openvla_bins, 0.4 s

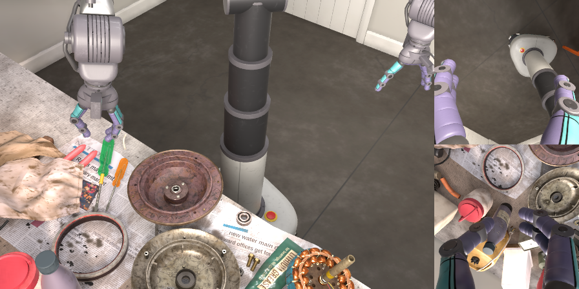R -189 -19 690, -19 70 69, 97 6 22, 21, tips 0 -17 96, 8 16 96, -8 16 96. L 374 -120 879, 0 69 72, -99 8 -8, 83, tips 0 50 96, 8 -49 97, -8 -49 97. Camera 825, 0 -69 -72

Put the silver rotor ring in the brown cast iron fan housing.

128 137 137 128 128 128 65 128 128 128 128 128 128 128 128 128 128 137 137 128 128 128 255 128 128 128 128 128 128 128 128 128
